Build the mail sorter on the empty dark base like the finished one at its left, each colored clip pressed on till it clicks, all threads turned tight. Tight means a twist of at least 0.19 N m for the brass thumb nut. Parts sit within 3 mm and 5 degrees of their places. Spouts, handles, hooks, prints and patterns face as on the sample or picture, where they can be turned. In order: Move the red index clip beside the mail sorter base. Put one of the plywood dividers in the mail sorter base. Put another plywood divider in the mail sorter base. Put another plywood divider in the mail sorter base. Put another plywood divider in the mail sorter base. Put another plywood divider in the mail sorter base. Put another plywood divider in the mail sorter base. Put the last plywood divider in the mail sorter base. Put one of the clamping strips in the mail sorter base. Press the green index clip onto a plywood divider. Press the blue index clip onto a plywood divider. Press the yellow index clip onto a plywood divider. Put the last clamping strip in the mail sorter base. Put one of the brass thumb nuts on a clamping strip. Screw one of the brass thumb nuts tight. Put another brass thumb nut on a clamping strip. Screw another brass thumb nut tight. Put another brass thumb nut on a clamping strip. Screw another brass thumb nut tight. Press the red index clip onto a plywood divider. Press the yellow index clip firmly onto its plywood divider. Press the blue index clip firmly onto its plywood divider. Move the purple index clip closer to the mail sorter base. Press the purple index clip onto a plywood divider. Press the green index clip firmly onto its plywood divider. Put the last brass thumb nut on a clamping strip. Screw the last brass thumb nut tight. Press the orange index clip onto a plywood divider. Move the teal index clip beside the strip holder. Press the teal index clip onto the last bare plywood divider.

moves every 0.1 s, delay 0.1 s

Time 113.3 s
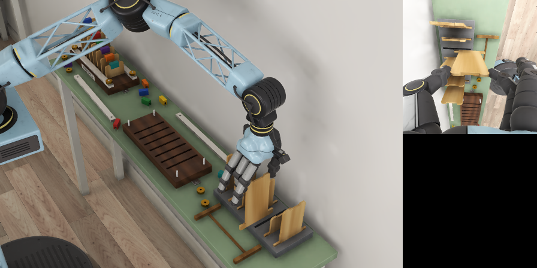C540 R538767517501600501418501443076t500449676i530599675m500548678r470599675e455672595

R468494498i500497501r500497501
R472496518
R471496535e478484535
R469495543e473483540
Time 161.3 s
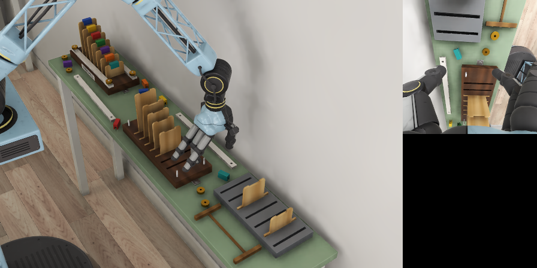C540 R517788569499600499419499442098t500437676i530624658m500559678r470624657e436641581

R540499464t500503500m500496500
R540500464t500501500m500503500
R539500465m500503500
R534500469501500498500
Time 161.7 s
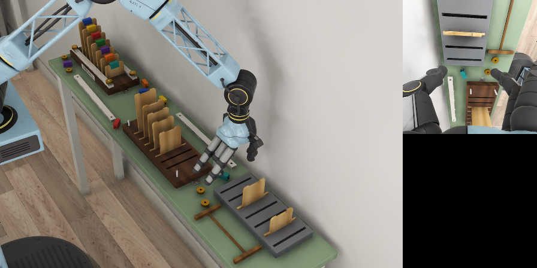C540 R534788554499600499418499443094t500439676i530624658m500557678r470624657e445651574

R527500476
R517502485
R508506494
R502506499
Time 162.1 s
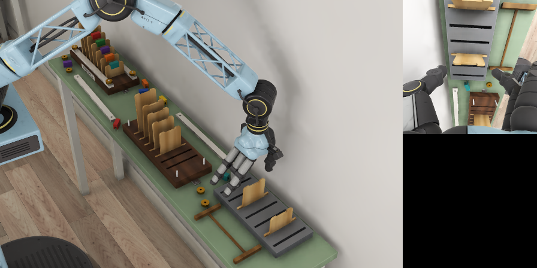C540 R543788545500600500418500443096t500439676i530624658m500559678r470624657e449656569

hold
hold
hold
hold
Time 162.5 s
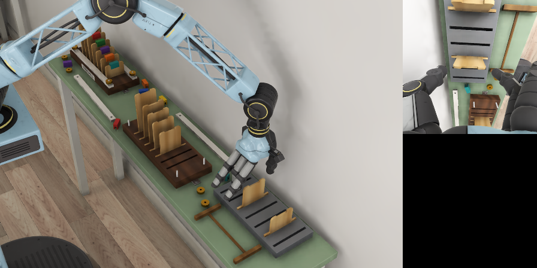C540 R544790545501600500418500443096t500439676i530624658m500559678r470624657e450657569

hold
R500508500
R500516500t500502500m500498500
R500521500499499500500t500505500m500495500
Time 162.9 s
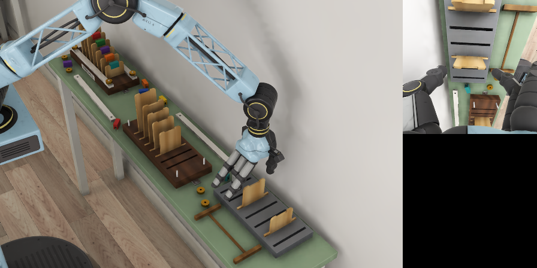C540 R544791545501600500418501443096t500439676i530624658m500559678r470624657e451658569

R500518500t500509500m500491500
R499511500t500511500m500489500
Rm500489495
R500500500t500507497m500489491
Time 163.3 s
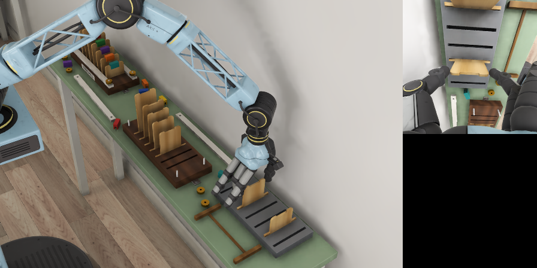C540 R544798545501600499419500442080t500447676i530624658m500550678r470624657e453661570

Rt500505500i500499500m500491500r500499501
Rt500514499i500496503m500481501r500495504
Rt500521498i500493506m500472499r500491507
R500498500i500493506m500471496r500492507
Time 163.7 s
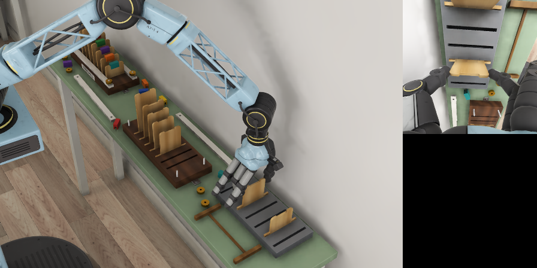C540 R544798545501600499419500442077t500447675i530620661m500548676r470623659e453661570

R500493500t500523497i500494504m500467494r500492506
R499485501i500495504r500492506
R493480505i500495503r500492505e490484500
R485479512i500494504r500492505
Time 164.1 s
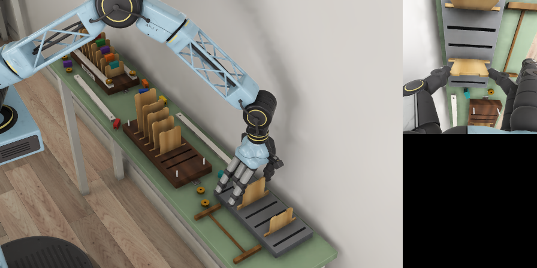C540 R543794545501600499419500442076t500449676i530611668m500548678r470611668e451658570

R473481520r500492505
R463483528i500495503r500492504
R457485533500500501500
R456485534
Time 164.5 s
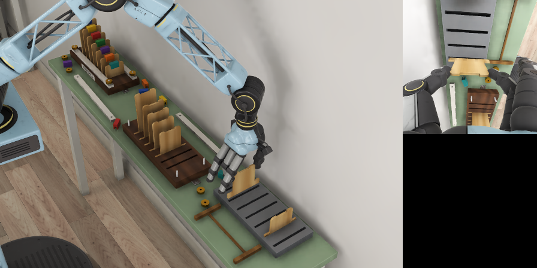C540 R534788552501600499419501442076t500449676i530605672m500548678r470603673e443648574

R456485534i500498501r500495502
R456485534
R456488535e469474513
R457494535i500498501r500498501
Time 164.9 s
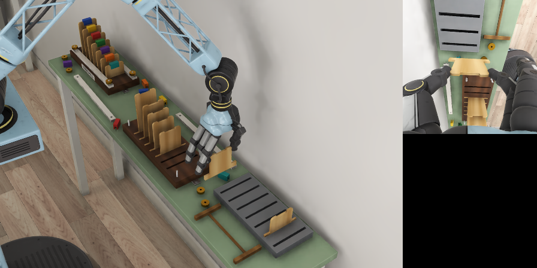C540 R514781568501600499419501442076t500449676i530602673m500548678r470596675e427633583

R458503536
R459510537
R460515539
R460515537i500498501
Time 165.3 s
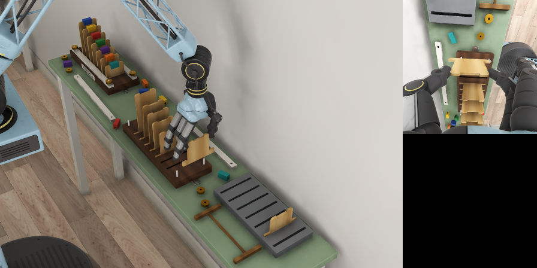C540 R499782581501600499419500442076t500449676i530601674m500548678r470595676e420628588

R464514533
R471511527
R482511517
R492510508
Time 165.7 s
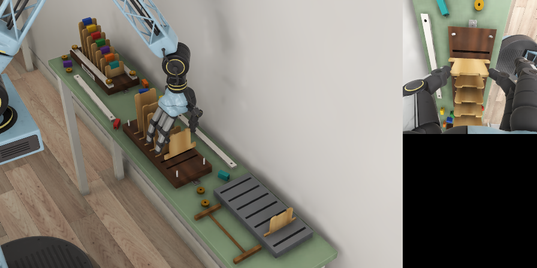C540 R484788595501600499419500442076t500449676i530599675m500548678r470595676e414626595

R497507502
hold
hold
hold
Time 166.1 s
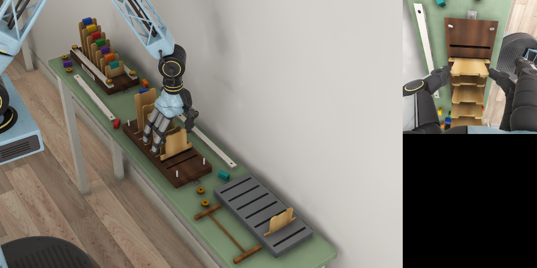C540 R482791597500600499419500442076t500449676i530599675m500548678r470595676e415627596

R501503500
R501507501499500500500
R501511501
R501513501499500500500
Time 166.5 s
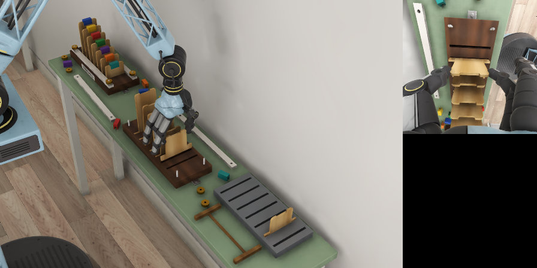C540 R482792597500600499419500442076t500449676i530599675m500548678r470595676e417629598

R500514500
R500514500e510507499
R501510501
R501503500
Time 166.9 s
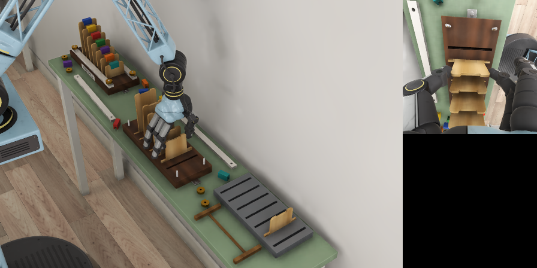C540 R482798597500600498419499442076t500450676i530599675m500549678r470595676e420631598

hold
hold
Rt500515498i500499500m500473496
Rt500505500m500491500
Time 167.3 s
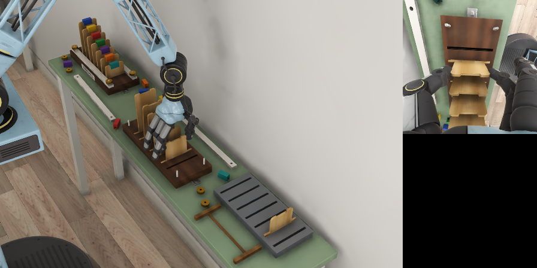C540 R482798597500600498419498442076t500450676i530599675m500549678r470595676e420631598

Rt500500501i500501500m500500501
Rt500499500i500501500m500501500
hold
Rt500499500m500500499
Rt500497500m500502500
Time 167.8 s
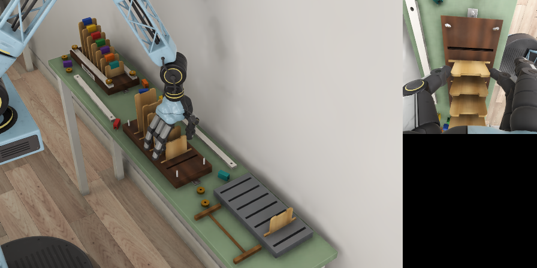C540 R482798598500600498419499442080t500449676i530600675m500552678r470595676e420631598

Rt500492500i500508495m500506500r500510495
Rt500490499i500514492m500509500r500519489
Rt500489500i500515491m500510500r500520488
R500499500i500514490m500506500r500518488
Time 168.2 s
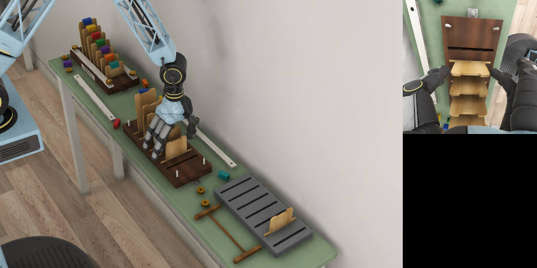C540 R482798597500600498419499442090t500443676i530605671m500557678r470603672e420631598

R500493500t500493500i500512490m500506500r500512491
R502487498i500509492m500503500r500509493
R509486491i500509492
R518491482i500507494
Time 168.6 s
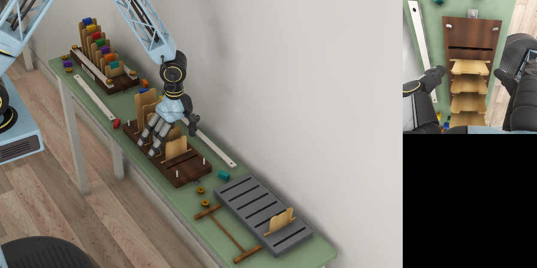C540 R482796597500600498419499442107t500434676i530618663m500564678r470622660e419630598

R529496471i500503497r500501499
R537498464t500504500i500504496m500499500
R541499459t500505500m500495500
R543500458e525515474
